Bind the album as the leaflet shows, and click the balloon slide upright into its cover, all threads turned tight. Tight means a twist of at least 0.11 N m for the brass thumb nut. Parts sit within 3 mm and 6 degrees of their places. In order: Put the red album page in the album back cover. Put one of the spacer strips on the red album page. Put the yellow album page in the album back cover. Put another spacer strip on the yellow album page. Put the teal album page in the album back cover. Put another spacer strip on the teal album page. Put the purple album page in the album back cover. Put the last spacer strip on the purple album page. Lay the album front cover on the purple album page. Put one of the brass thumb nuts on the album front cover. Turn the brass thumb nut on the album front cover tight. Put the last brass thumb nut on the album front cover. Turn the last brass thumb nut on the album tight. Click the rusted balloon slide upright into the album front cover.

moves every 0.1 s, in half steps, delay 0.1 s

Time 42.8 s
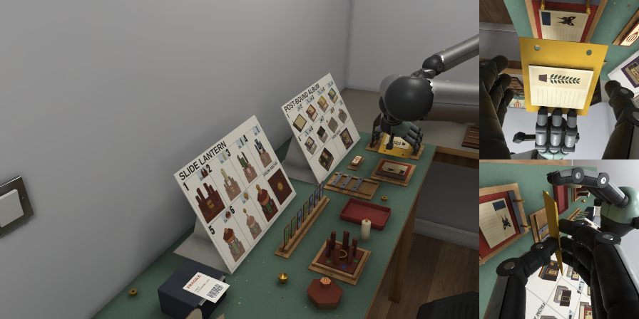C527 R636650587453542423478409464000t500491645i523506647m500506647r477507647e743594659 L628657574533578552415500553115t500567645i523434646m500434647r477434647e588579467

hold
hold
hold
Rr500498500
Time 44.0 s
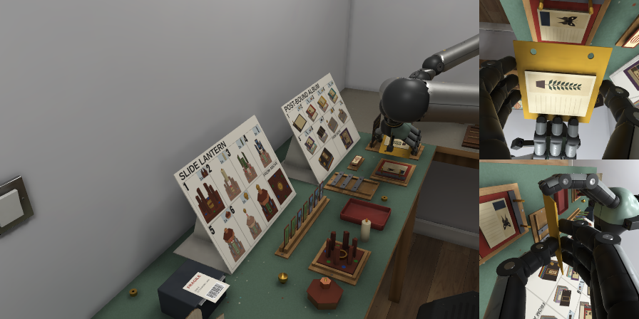C527 R636650587453542423478409464000t500491645i523506647m500506647r477507647e743594659 L628659575533578552415500553097t500559645i523444646m500444647r477444647e588579467

Lt500497502i500504501m500503501r500503501
Lt500493502i500505501m500504501r500505501
hold
Lt500491500i500507500m500507500r500507500
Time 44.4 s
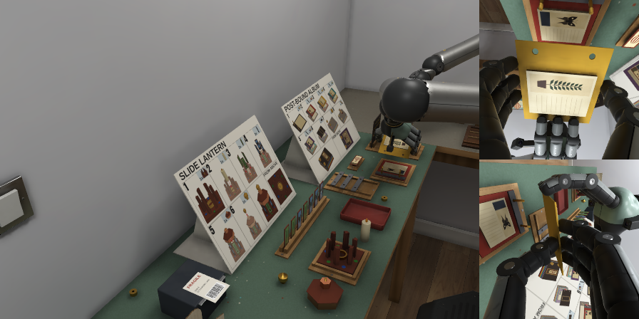C527 R636650587453542423478409464000t500491645i523506647m500506647r477507647e743594659 L628659575533578552415500553097t500560646i523445647m500445647r477445647e588579467

hold
Li500507500m500506500
Lm500505500r500505500
Rt500504498i500498499m500497499
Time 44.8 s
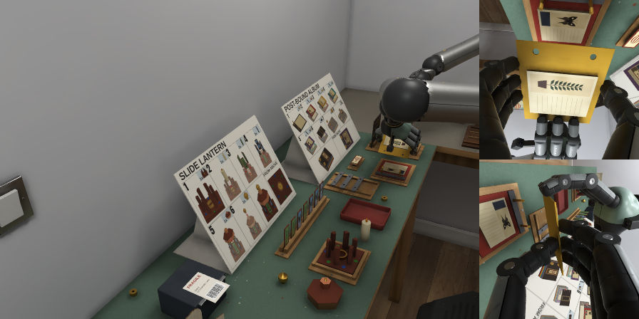C527 R636650587453542423478409464001t500489645i523508647m500508648r477508648e743594659 L628659575533578552415500553096t500560645i523447646m500447647r477446647e588579467

Rt500501500i500499500m500499500r500499500
R501498499t500499500i500501500m500501500r500501500
hold
Rt500499500i500501500r500501500
Rt500499500i500501500m500501500r500501500
Rt500497500i500503500m500503500r500503500
Rt500493499i500507499m500507499r500507499
Rt500492499i500509499m500509499r500509499
Rt500494500r500507500
Ri500504500m500504500r500504500
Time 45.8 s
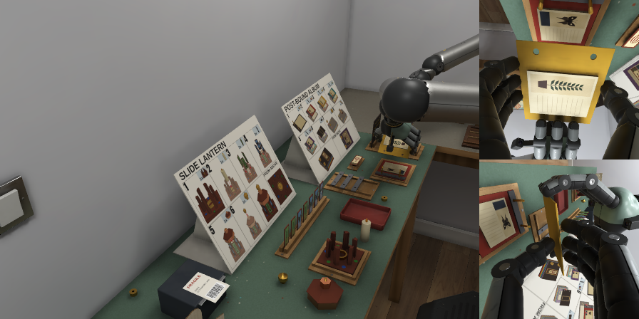C527 R636650587453542423478409464013t500483645i523514646m500514647r477515647e743594659 L628659575533578552415500553096t500560645i523447646m500447647r477447647e588579467

Rr500501500
hold
R501498499
R504496501
R513486518 L498510493493500504500
R523478536504496501500 L497522492482500510500
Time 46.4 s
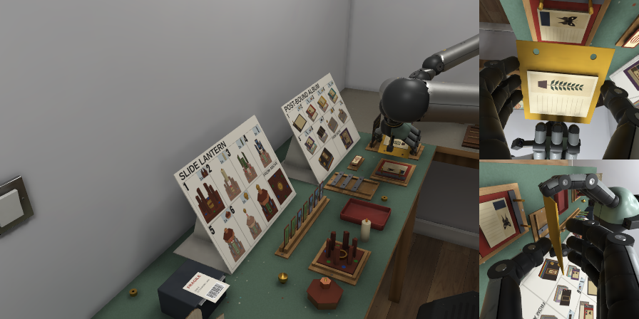C527 R637650588453542423478409464017t500481645i523517646m500517647r477517647e745593659 L628659575533579552415500553096t500560645i523447646m500447647r477447647e588579468

R524472550517480505500e507470501 L504524501471500516500
R518470556531464508500 L510522513462500522500
R508470555541452509500 L512520517460500525500
R504474548545448510500 L510522515461500524500
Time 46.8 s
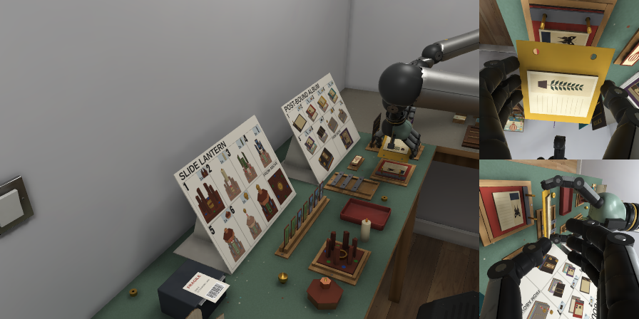C527 R641644599464553423490416447017t500481645i523517646m500517647r477517647e742585659 L629665576522592532415502553096t500560645i523447646m500447647r477447647e591571490

R501474542548446510500 L512522514461500524500
R501478540550446509500e413414484 L510522513461500524500e564472630
R498484540550446509500 L510526510471500519500
R498492540548446510500 L507528507482500513500
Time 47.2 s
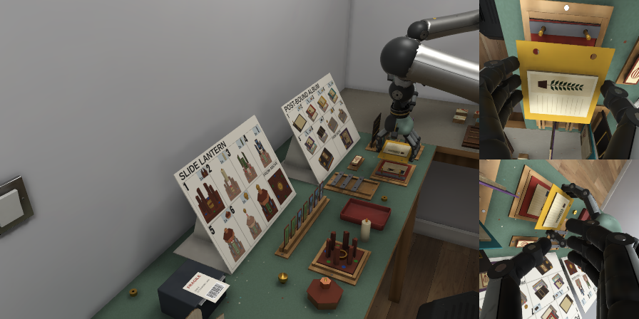C527 R642641610487576436522439424017t500481645i523517646m500517647r477517647e727569657 L631670579506600504415503552096t500560645i523447646m500447647r477447647e603566516

R495502540548446510500 L503520500492500506500
R494510541550446509500
R492516540551446510500 L501498496500500500500
R494520541550446512500e454450464
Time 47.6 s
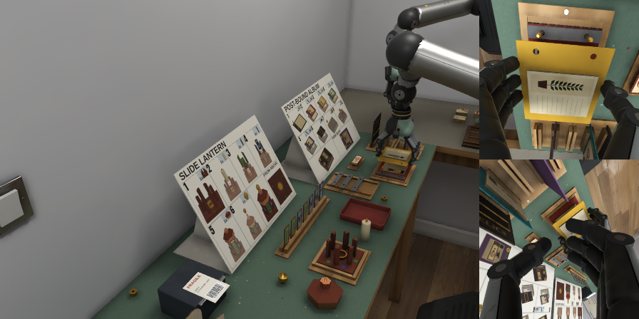C527 R641642620501593464557470424017t500481645i523517646m500517647r477517647e714556650 L631674579502600498415503552096t500560645i523447646m500447647r477447647e605567520

R497524541548448510500 L501498499
R497528538544452509500
R496536524530468506500e476506493
R497538509516484504500e483528509
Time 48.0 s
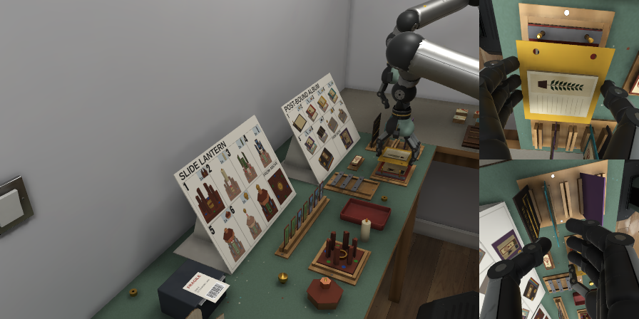C527 R640649630501600496583497445017t500481645i523517646m500517647r477517647e708551646 L631674579502600498415503552096t500560645i523447646m500447647r477447647e605567520

R500526500
R501508499
hold
hold
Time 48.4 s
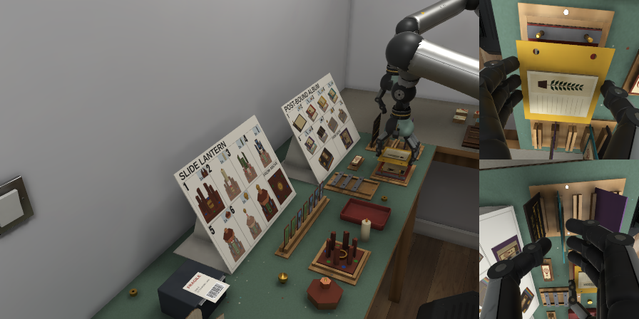C527 R640653631500600500585500448017t500481645i523517646m500517647r477517647e707554647 L631674580502600498415503552096t500560645i523447646m500447647r477447647e605567520

hold
hold
R498514493 L495504487
R494530489 L492510479
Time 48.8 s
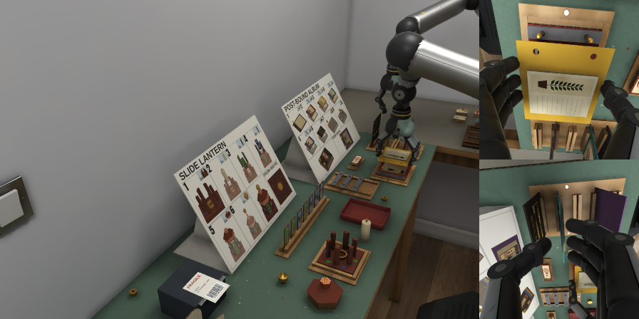C527 R639655630500600500585500448017t500481645i523517646m500517647r477517647e707554647 L631674579502600498415503552096t500560645i523447646m500447647r477447647e605568519

R496536490 L493514482499500501500
R497532494 L497512492
R500518497 L501510499
R503506497 L503510500
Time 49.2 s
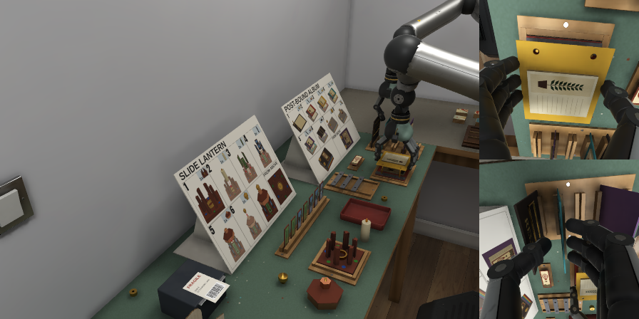C527 R639661629500600500585500448017t500481645i523517646m500517647r477517647e704558647 L630677577501600497415503552096t500560645i523447646m500447647r477447647e604569519

L503514497
L501520496
L500524497
L500526497
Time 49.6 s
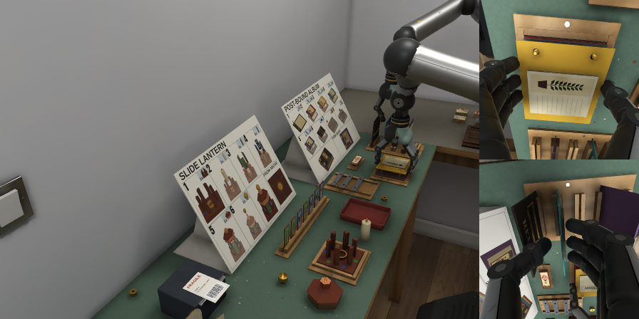C527 R639661629500600500585500448017t500481645i523517646m500517647r477517647e704558647 L630682577501600497415503552096t500560645i523447646m500447647r477447647e604572520

L500516497
R501498499
hold
hold
Rt500502500i500499500m500498500r500498500 Lt500492501i500504500m500503500r500503500
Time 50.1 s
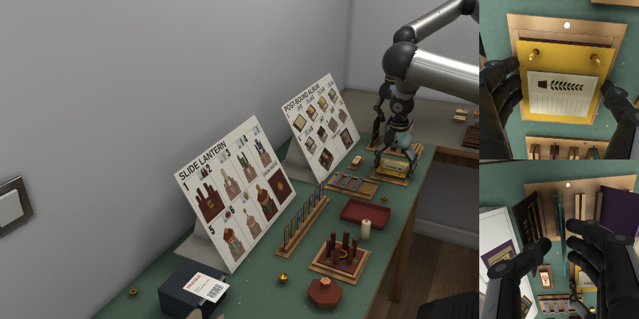C527 R639661629500600500585500448017t500481645i523517646m500517647r477517647e704558647 L630684577501600497415503552096t500560645i523447646m500447647r477447647e604574520

Rt500505500i500496500m500495500r500494500 Lt500497500i500501500m500501500r500501500
L501496499t500501500i500499500m500499500r500499500
Rt500505500i500496500m500495500r500494500
Rt500505500i500496500m500495500r500494500 Lt500501500i500499500m500499500r500499500
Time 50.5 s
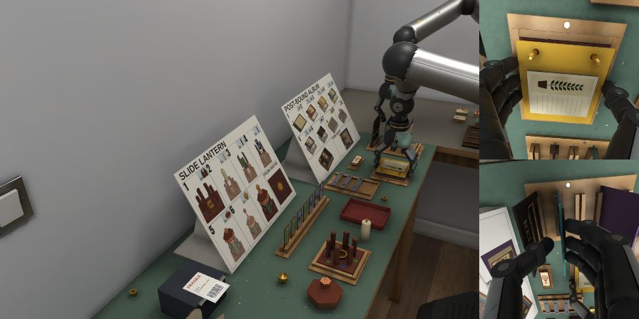C527 R639661629500600500585500448009t500486645i523513646m500512647r477512647e704558647 L630684577501600497415503552098t500562645i523446646m500446647r477445647e604573520

Rt500505500i500496500m500495500r500494500 Lt500501500i500499500m500499500r500499500
Rt500505500i500495500m500495500r500494500 Lt500503500i500497500m500497500r500497500
Rt500505500i500495500m500495500 Lt500506500i500492500m500493500r500493500
Rt500501500i500495500m500496500r500499499 Lt500505500i500491500m500492500r500492500
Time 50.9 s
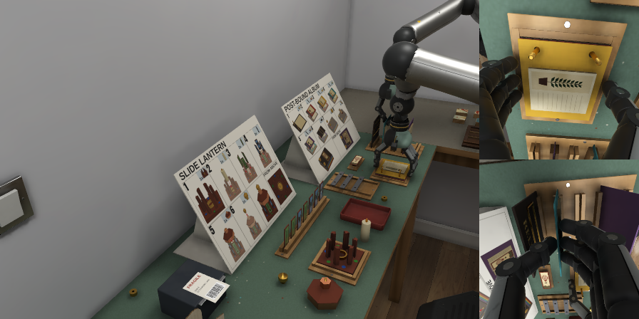C527 R639661629500600500585500448000t500490645i523508647m500507647r477507648e704558647 L630684577501600497415503552104t500565645i523442647m500443647r477443647e604573520

Rt500502499i500501500m500499499r500497499 Lt500502500
Rt500505497i500500499m500498498r500496498 Li500497500
Rt500506497 Lt500499500m500498500
Ri500498500m500497499 Lm500499500r500499500
hold
Ri500498499
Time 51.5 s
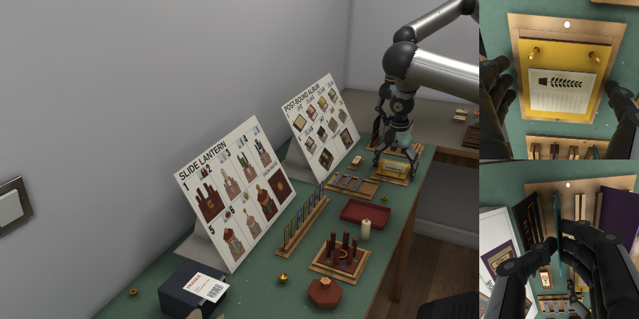C527 R639661629500600500585500448000t500491645i523507646m500507647r477506647e704558647 L630684577501600497415503552112t500566644i523436647m500436647r477436647e604573520

hold
L500496497
hold
L500492497
L501474496
L498456496500496500500
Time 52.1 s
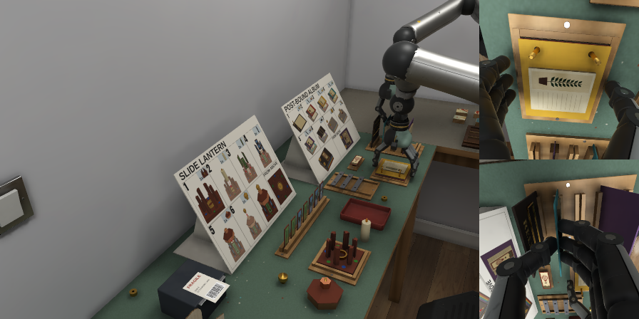C527 R639661629500600500585500448000t500491645i523507646m500507647r477506647e704558647 L630682577501600497415503552112t500566644i523436647m500436647r477436647e604572520

L484448488501478499500
L467452480501458499500
L450472469500440500500e475492451
L441494463500426500500e471508447
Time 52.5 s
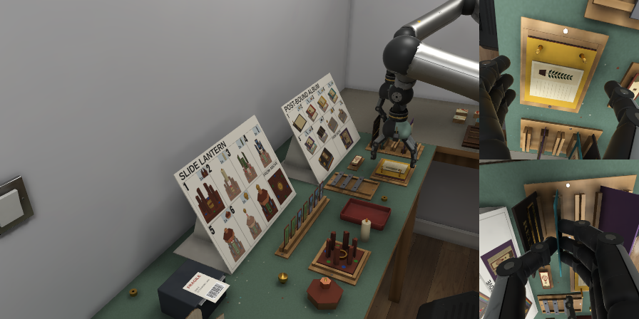C527 R639661629500600500585500448000t500491645i523507646m500507647r477506647e704558647 L625672574502600499405503532112t500566644i523436647m500436647r477436647e600568511

L435504460500420500500e469520446
L434506462500420500500e470522444
L437506462500422500500e476520450
L437506462501420501500
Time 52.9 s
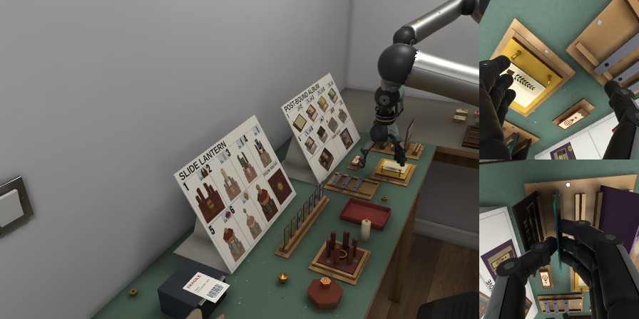C527 R639661629500600500585500448000t500491645i523507646m500507647r477506647e704558647 L611673566503600500404503474112t500566644i523436647m500436647r477436647e594572499

L437506462501422501500
L438504463500424500500
L447502469500434500500
L461502474500450500500
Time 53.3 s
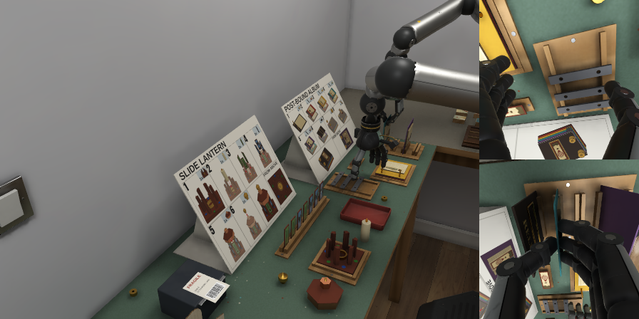C527 R639661629500600500585500448000t500491645i523507646m500507647r477506647e704558647 L597674559503600502434503425112t500566644i523436647m500436647r477436647e590576488

L480502486500472503500
L496500496
L501498499500500500500
hold
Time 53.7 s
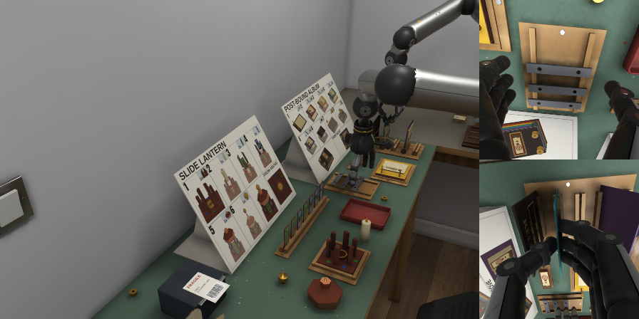C527 R639661629500600500585500448000t500491645i523507646m500507647r477506647e704558647 L593675556501600503448503415112t500566644i523436647m500436647r477436647e589577486

hold
L501522501
L503542503e500520517
L501548501
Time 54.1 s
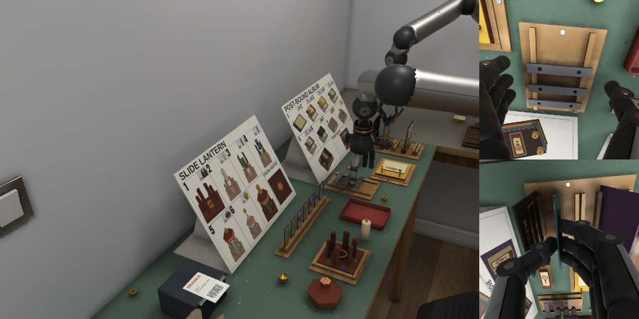C527 R639661629500600500585500448000t500491645i523507646m500507647r477506647e704558647 L593678557502600503448503415112t500566644i523436647m500436647r477436647e589579487

L500540500
L501524499
hold
hold
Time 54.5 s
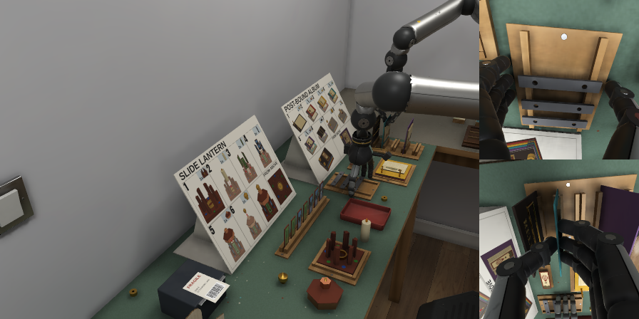C527 R639661629500600500585500448000t500491645i523507646m500507647r477506647e704558647 L593685557502600502448503415112t500566644i523436647m500436647r477436647e589582488

L501498499500498500500t500496501m500503501
L501498499t500492502m500506501
Lt500492502m500506501
Lt500491502m500506501
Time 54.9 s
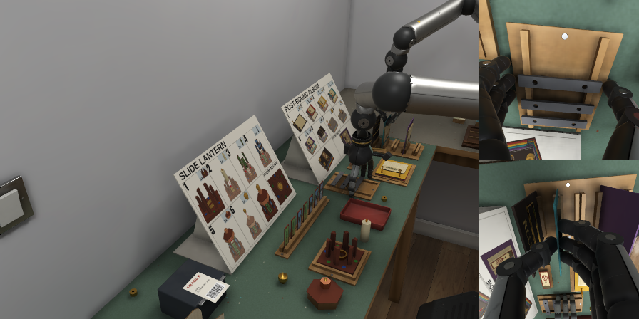C527 R639661629500600500585500448000t500491645i523507646m500507647r477506647e704558647 L593685557502600502449503414104t500563645i523436647m500441648r477436647e589582488

Lt500491502m500506501
Lt500491502m500505501
Lt500491502m500504500
Lm500506501
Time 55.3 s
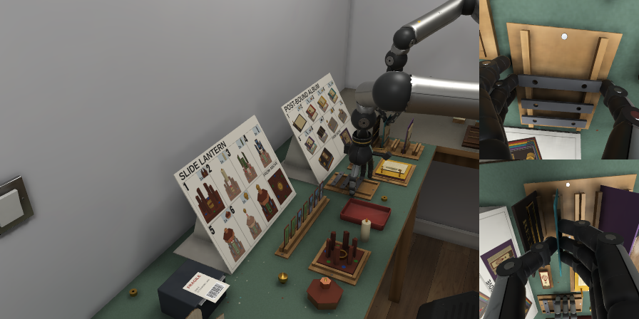C527 R639661629500600500585500448000t500491645i523507646m500507647r477506647e704558647 L593685557501600502449502414097t500558647i523436647m500444648r477436647e589582489

Lt500493501
Lt500494501
Lt500495501
hold
R501494499 L501498499
R501476499 L501474499m500505500
R498456493 L504448498503504500500
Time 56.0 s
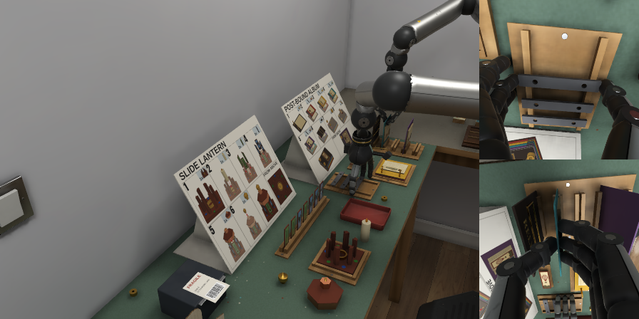C527 R639660629500600500585500448000t500491645i523507646m500507647r477506647e705557647 L593683557502600502449503414096t500558647i523436647m500444648r477436647e589581488

R485446469 L516432504501522501500
R468446441 L531436508500542500500
R457450423e445470459 L546460516499562499500m500506501e512464528
R451454418499502499500e442472453 L554486519499578499500e514474538
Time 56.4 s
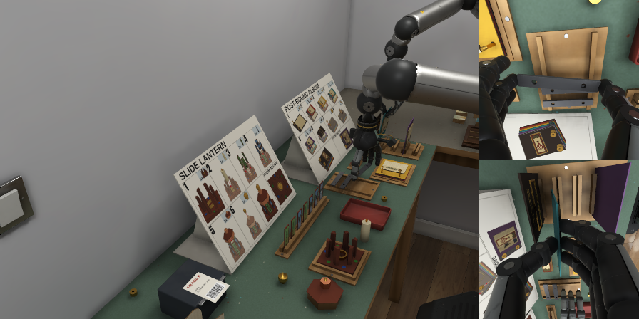C527 R633649619500600500585500448000t500491645i523508646m500507647r477506647e699551642 L599671559502600502426503433096t500558647i523436647m500444648r477436647e591573489

R462460424491510497500e455484466 L558498520500584500500e515482542
R479466438482520496500 L560500521500584500500e515486542
R503476465470532494500 L561498523500584500500e518484545
R522488488460542492500 L563498524500582500500e519486546
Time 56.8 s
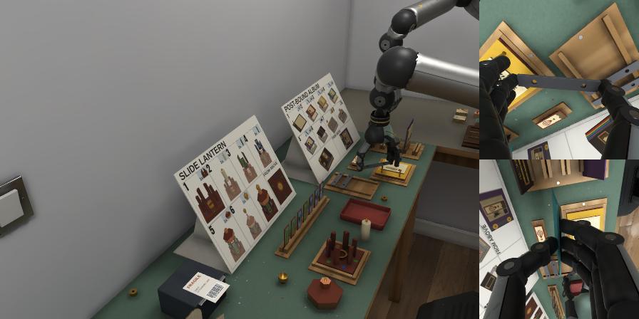C527 R627641606502599488577490437000t500491645i523508646m500507647r477506647e695551639 L611671564503600500401503490096t500558647i523436647m500444648r477436647e594569499

R533494501457548492500 L561498523500582500500e522486549
R534496502459546491500 L557500521500578500500e521486542
R531496499462542491500 L544504515501560499500e519490535
R524496498469536492500 L528508508501540499500e512500525
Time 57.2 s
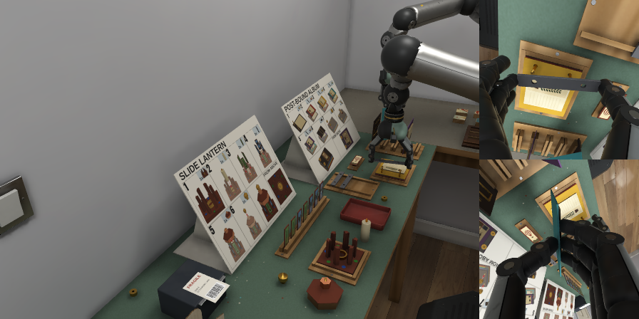C527 R634640605499591458550464421000t500491645i523508646m500507647r477506647e709561650 L623672569502600499410503544096t500558647i523436647m500444648r477436647e599566507

R513496495482520496500 L513506501500520500500
R504498496493506499500
hold
Rm500496498r500497499
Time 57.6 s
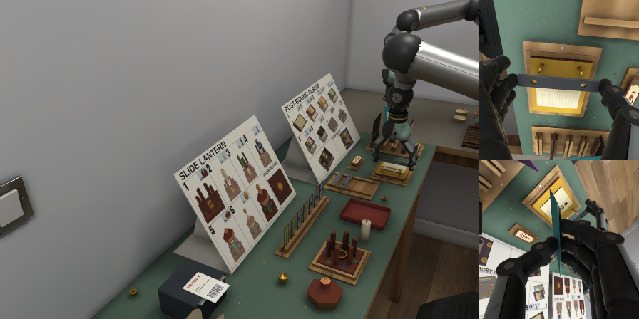C527 R635640605497587451542456421000t500491645i523508646m500507647r477506647e713565653 L625673569502600498415503552096t500558647i523436647m500444648r477436647e599566509

hold
L501510499500498503500
L499520499500498506500
L499520499502498504500
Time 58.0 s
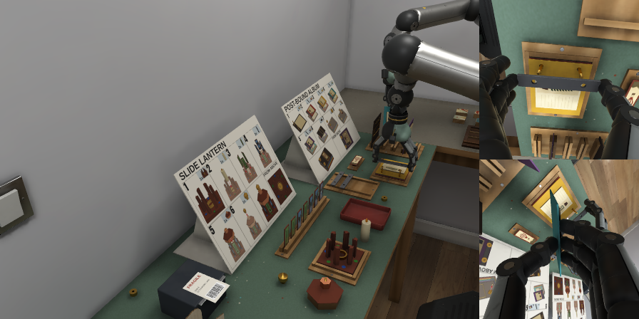C527 R635640605497587451542456421000t500491645i523508646m500507647r477506647e713565653 L624675569500600498414501551096t500558647i523436647m500444648r477436647e600567511

L500514497
L501510496
R501498496 L500510497
L501516499
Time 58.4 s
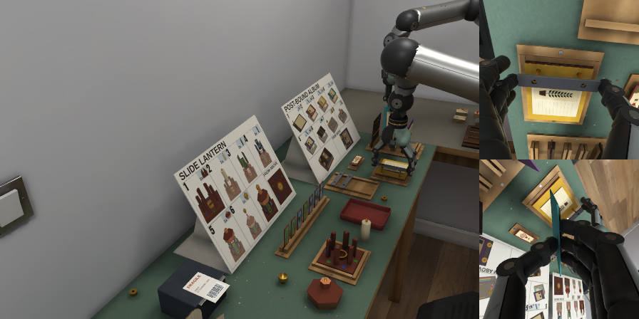C527 R635640605497587451542456421000t500491645i523508646m500507647r477506647e713565653 L624678569500600499414500551096t500558647i523436647m500444648r477436647e599569511

L503522497
L501524499
L500524497
L501516496
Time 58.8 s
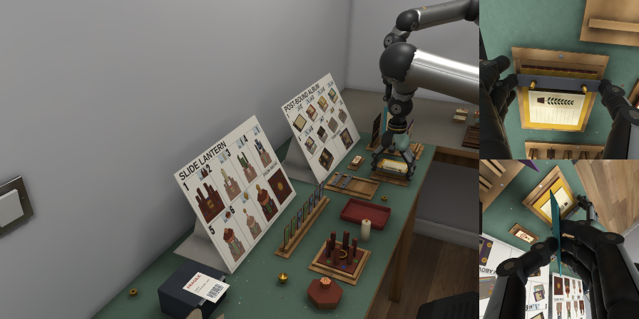C527 R635640605497587451542456421000t500491645i523508646m500507647r477506647e713565653 L624683569500600499414500551096t500558647i523436647m500444648r477436647e599573512

hold
hold
R503506486487516496500 Lt500497501m500505501
R504514473472532492500 Lt500499500m500501500
